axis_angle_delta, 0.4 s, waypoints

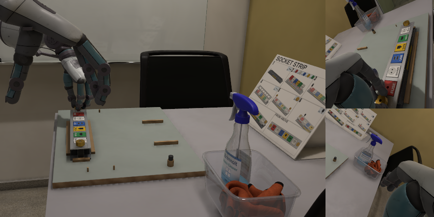R 613 -324 313, 0 0 -100, 100 0 0, 119, tips 21 -14 152, 30 130 154, 6 130 155. L 657 344 83, 1 -1 -100, -64 77 -2, 14, tips 23 -39 153, 34 -73 155, 9 -74 154. Base. Camera 638 -946 487, 24 92 -31, 97 -24 5

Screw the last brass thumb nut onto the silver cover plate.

right position: 0.1 0.0 0.0; rotation: -0.25 0.96 0.14 0.1; thumb: 0.0 0.0 0.0; index: 0.0 0.0 0.0; middle: 0.0 0.0 0.0
left position: 0.2 0.2 0.0; rotation: -0.01 0.01 -1.00 35.8; gripper: 0.0; thumb: 0.0 -1.6 -0.5; index: -0.2 0.9 -0.4; middle: 0.0 0.6 -0.3
base: 0.0 0.0 0.0
